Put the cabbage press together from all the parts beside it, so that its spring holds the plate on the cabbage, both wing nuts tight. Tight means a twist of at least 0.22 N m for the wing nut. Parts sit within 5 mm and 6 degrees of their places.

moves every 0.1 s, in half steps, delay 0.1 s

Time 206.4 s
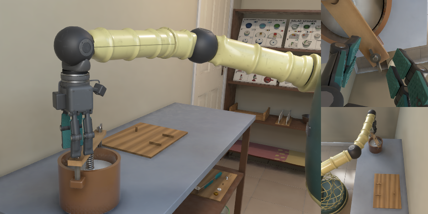C514 R452572424500600500556500417052e532515514

R500500500500500500500
hold
R500500500500500500469
hold
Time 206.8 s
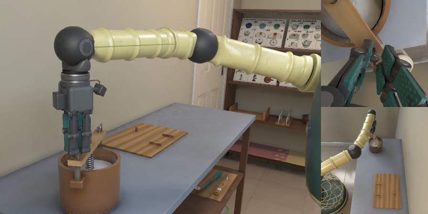C514 R452572424500600500556500417009e532515513

hold
R501500502500506500500
R500500500500516500500e500502500
R500500500500528500500
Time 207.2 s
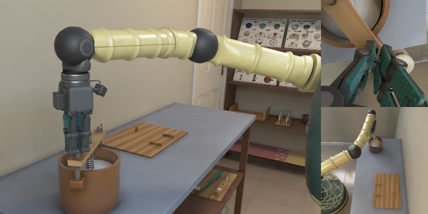C514 R452572424500600500552500414009e532515514

R501500502500542500500e500498500
R501498502500562500500
R498498501500578500500e500492496
R500498500501590502500
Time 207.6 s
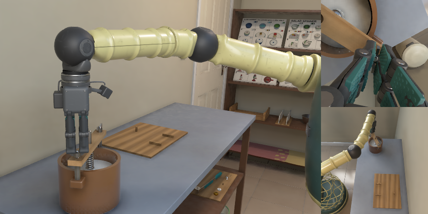C514 R452572424500600500509500400009e532513513

R500500500501598502500e504484498
R501500502500600500500
R501500502500600500500e502488495
R500498500500602500500
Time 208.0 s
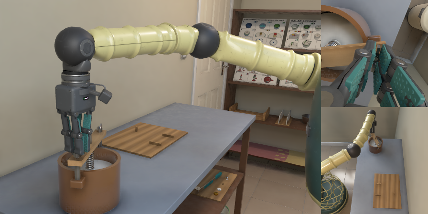C514 R452572424500600500439500421009e533510513

R500498500500604500500e505484496
R500498500500604500500
R502500499500604500500e504484494
R502500499500606500500
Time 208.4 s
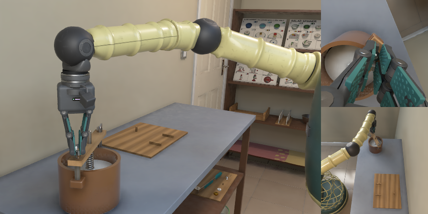C514 R452572424500600500401500488009e534506512

R502500499500604500500e505482493
R500498500500604500500
R500500500500606500500e506480490
R500498500500606500500
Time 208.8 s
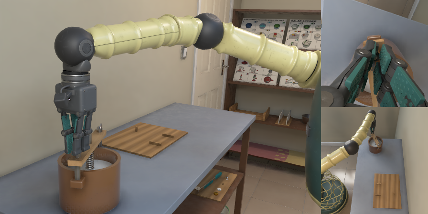C514 R452572424500600500422500563009e535502510

R500500500500604500500e506482490
R498500501500604500500
R498498501500604500500e507478488
R500498500500606500500
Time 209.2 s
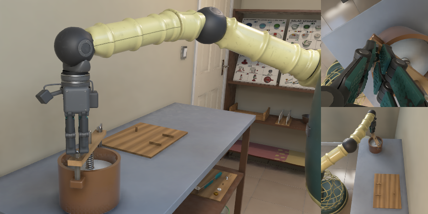C514 R452572424500600500491500600009e537497507

R500500500500606500500e509478487
R501500502500604500500
R501500502500604500500e512474483
R500498500500604500500e511476481
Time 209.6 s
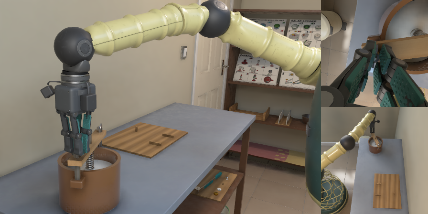C514 R452572424500600500565500576009e539492503

R502498499500606500500
R502498499500604500500e512476479
R502498499502604499500
R500498500500604500500e514476473
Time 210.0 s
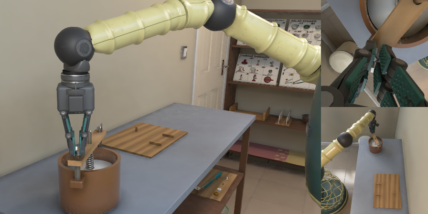C514 R452572424501600500600499506009e542487498

R500500500501598502500
R501500502500562500500e506488486
hold
R500498500500502500500
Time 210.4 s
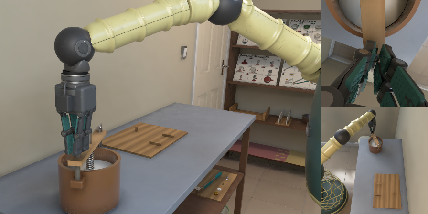C514 R452572424501600500592499460009e544484495

R500498500
R500498500501492502540
R500500500500454500540
R501500502500414500538e485522525
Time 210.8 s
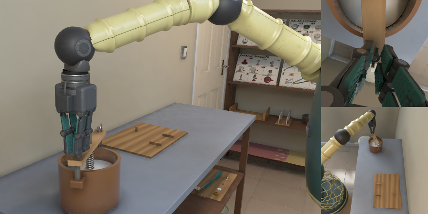C514 R452572424500600500597500475035e543484496

R501500502500398500500
R500502500500394500500e484528526
R499500498500392500500
R500500500500394500500e484528523
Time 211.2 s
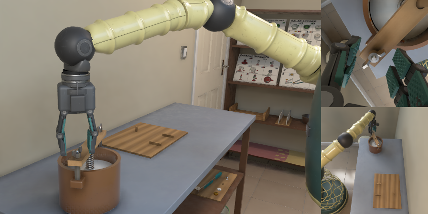C514 R452572424500600500586500552051e540490502

R502500499500394500500
R500500500500392500500e488526517
R500500500502394499500
R500502500502394499500e490528516
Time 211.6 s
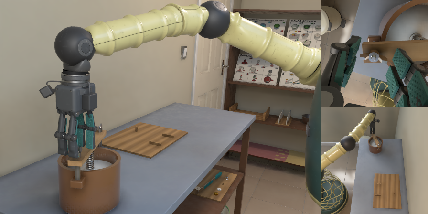C514 R452572424500600500521500598051e538495506

R502500499500392500500
R500500500499394498500e492526515
R500500500500396500500
R500502500500398500500e493524512
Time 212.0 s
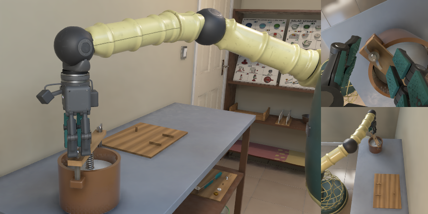C514 R452572424500600500444500583051e536500509

R502500499500398500500
R501500502500398500500e494522510
R500500500500398500500
R502500499500398500500e493522508
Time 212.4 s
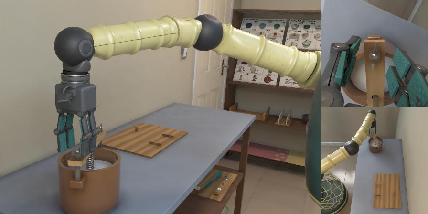C514 R452572424500600500402500519051e534505511

R502500499500398500500
R500500500500398500500e496516506
R500500500500400500500
R500500500500400500500e494522505
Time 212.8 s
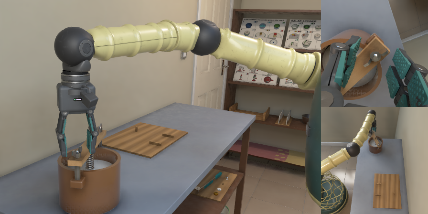C514 R452572424500600500417500445051e533509512

R500500500500398500500
R500500500500398500500e498514505
R500500500500398500500
R502500499500398500500e498514505
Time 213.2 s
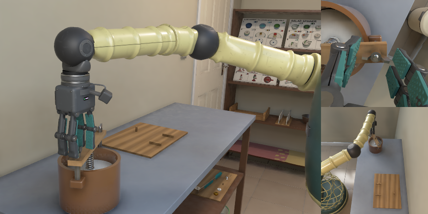C514 R452572424500600500479500402051e533512513

R500500500500398500500e495520503
R500500500500398500500
R500500500500412500500e499508503
R500500500500450500500
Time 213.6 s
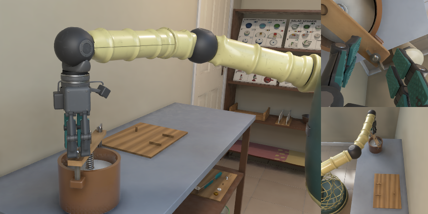C514 R452572424500600500551500414051e532515514

hold
hold
hold
R502498499500500500460
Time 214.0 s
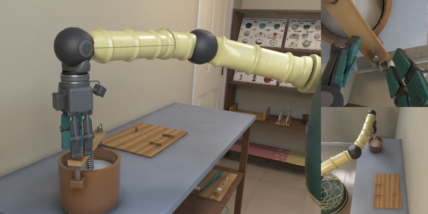C514 R451572424500600500556500417051e532515514

R503500501500500500460
R501500502500500500462
hold
hold
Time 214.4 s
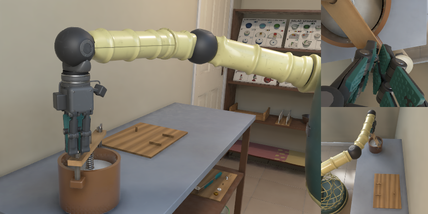C514 R452572424500600500557500418008e532515514

R500500500
R500500500500502500500
R500500500500508500500
R500500500500516500500
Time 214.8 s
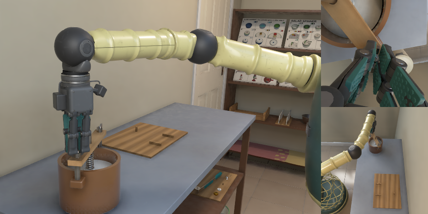C514 R452572424500600500555500416008e532515514

R500500500500528500500e499500498
R500500500502542499500
R500500500503562501500e503492496
R500500500501578502500
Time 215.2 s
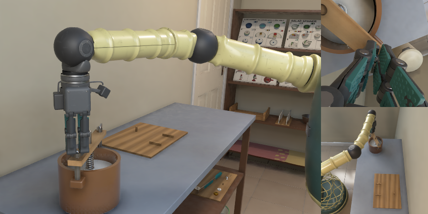C514 R452572424500600501525501403008e532514513

R501500502500590500500e503490501
R499498503500598500500
R498498501500600500500e504488498
R500498500500600500500
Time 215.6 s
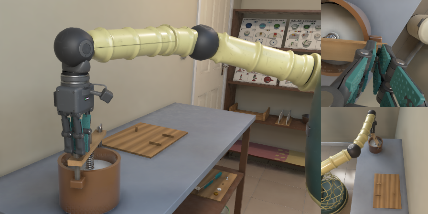C514 R451572424500600500455500411008e533511513

R502500499500600500500e504486498
R503500501501602502500
R502500499500604500500e505484496
R500498500500606500500
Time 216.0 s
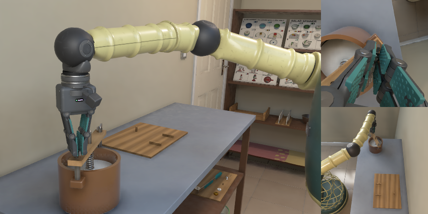C514 R452573424500600500405500468008e534508512

R500500500500606500500e504484494
R502498499500606500500
R502498499500604500500e505482493
R500500500500604500500
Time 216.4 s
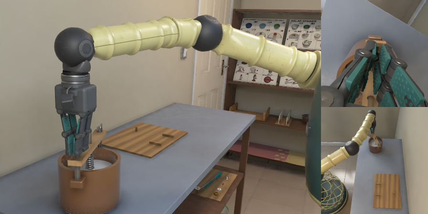C514 R452573424500600500411500546008e535504511

R500500500500604500500e506480490
R500498500500604500500
R500500500500606500500e506480488
R500498500500604500500
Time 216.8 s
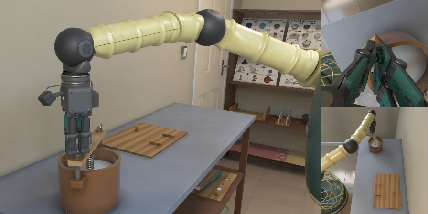C514 R452573424500600500471500596008e536499508

R500498500500604500500e509478487
R500498500500606500500
R501500502500606500500e508478485
R501500502500604500500
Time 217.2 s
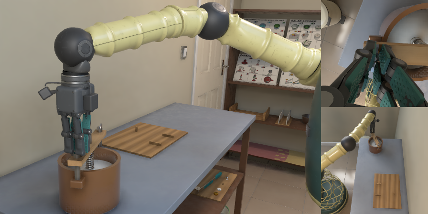C514 R452573424500600500549500587008e538494505

R500500500500604500500e511476481
R500498500500606500500
R502498499500606500500e512476479
R502498499500604500500
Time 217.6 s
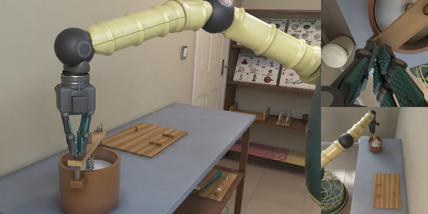C514 R452573424500600500597500525008e541488500

R500500500500604500500e513478476
R500498500500596500500
R500498500500560500500
hold
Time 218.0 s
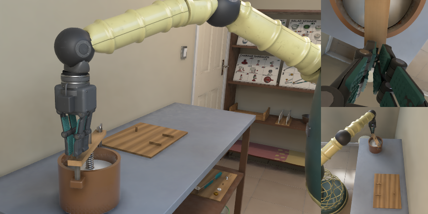C514 R452573424500600500592500462008e544484495

hold
R501500502500500500500
hold
R502500499500492500540
R502500499500454500540e492512515
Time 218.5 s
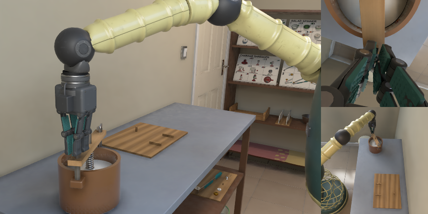C514 R452573424500600500592500461008e544484496

R500500500500414500540
R499500503500396500530e484526527
R500500500500394500500
R500500500500394500500e484528523
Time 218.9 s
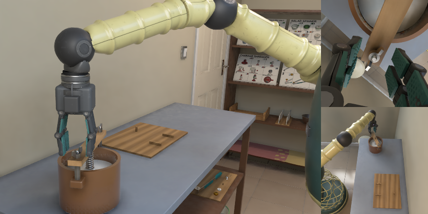C514 R452573424500600500597500524052e541489501

R500500500500394500500
R500502500500392500500e487528519
R502500499500392500500
R502500499500394500500e489528519
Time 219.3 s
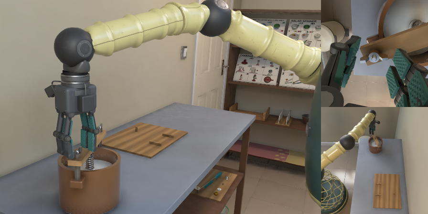C514 R452573424500600500549500587052e538494505

R500498500500394500500
R500502500500396500500e491524513
R500500500500398500500
R502500499500400500500e492524511
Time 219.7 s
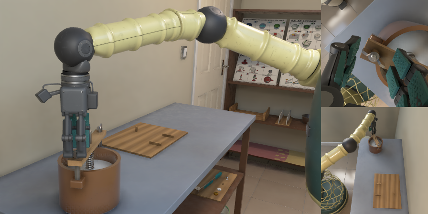C514 R452573424500600500471500596052e536500508

R500500500500400500500
R500500500500398500500e494522510
R500500500500398500500
R500500500500398500500e494522510
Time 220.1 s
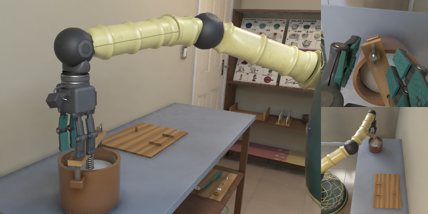C514 R452573424500600500412500548052e535504511

R502500499500398500500
R502502499500400500500e495520507
R500500500500398500500
R500500500500398500500e496520506
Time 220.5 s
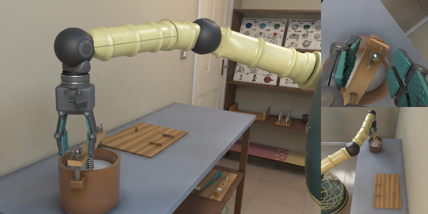C514 R452573424500600500404500473052e533508512

R500500500500398500500
R500500500500398500500e498514505
R500498500500398500500e498514505
R501500502500398500500e496518506
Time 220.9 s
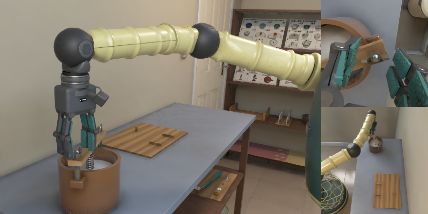C514 R452573424500600500451500413052e533512513

R500500500500398500500
R500500500500400500500e497514504
R502500499500398500500
R500502500500408500500e497516504
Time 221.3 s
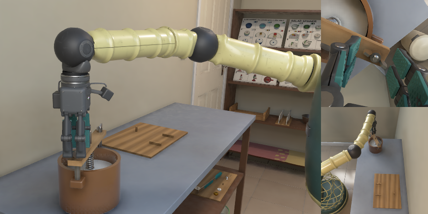C514 R452573424500600500526500403052e532515514

R500500500500446500500
hold
hold
hold
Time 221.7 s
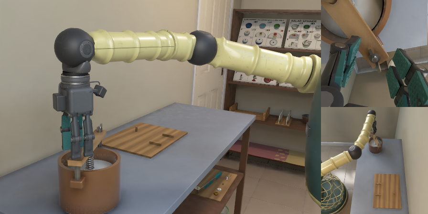C514 R452573424500600500556500417052e532516514

R500500500500500500460
R500500500500500500460
R500500500500500500460
R500500500500500500477
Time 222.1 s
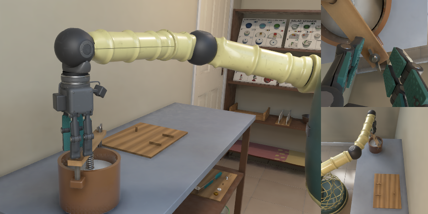C514 R452573424500600500556500417020e532516514

hold
hold
R501498502500502500500
R501498502500506500500
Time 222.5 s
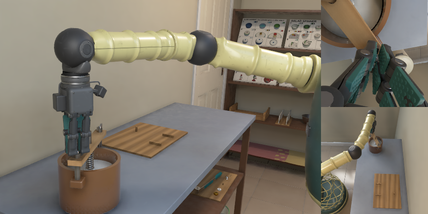C514 R452573424500600500556500417007e532516514

R500500500500514500500
R500500500500526500500
R500500500500540500500
R500500500500560500500e502492499
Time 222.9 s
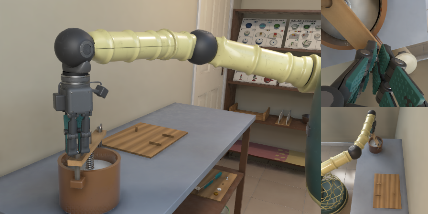C514 R452573424500600500543500410007e532515514

R501500502500578500500
R501500502500592500500
R500498500500600500500
R500498500503604501500e505480493
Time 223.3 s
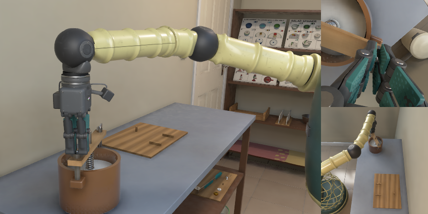C514 R452573424500600500483500401007e533511513

R500500500503604501500
R500500500500604500500e506480495
R501498502500604500500e505484497
R501498502500604500500
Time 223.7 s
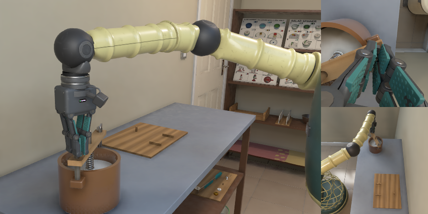C514 R452573424500600500418500443007e534507512

R500500500500604500500e505482493
R502500499500604500500
R502500499500604500500e505480493
R502498499500604500500
